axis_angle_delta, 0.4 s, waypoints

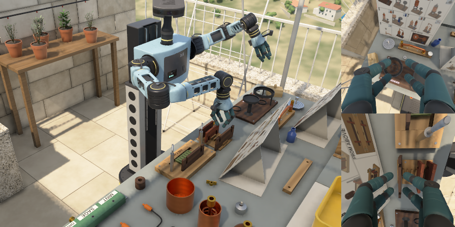R 479 -95 148, 11 3 -99, -99 1 -11, 18, tips 19 -17 131, 19 18 131, -19 17 131, -19 -17 131. L 441 388 322, 51 21 -83, 31 -95 -5, 28, tips 19 22 131, 19 -22 131, -19 -22 131, -19 22 131. Base. Camera 1090 -1294 1008, -52 67 -53, 78 62 3

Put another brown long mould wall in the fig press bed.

right position: 0.2 3.5 -4.4; rotation: -0.27 0.96 0.00 5.9; thumb: 0.0 0.0 0.0; index: 0.0 0.0 0.0; middle: 0.0 0.0 0.0; ring: 0.0 0.0 0.0
left position: 0.0 0.0 0.0; rotation: -0.63 -0.49 -0.60 0.1; gripper: 2.8; thumb: 0.0 0.1 0.0; index: 0.0 0.0 -0.1; middle: 0.0 0.0 -0.1; ring: 0.0 0.0 -0.1
base: 0.0 0.0 0.0
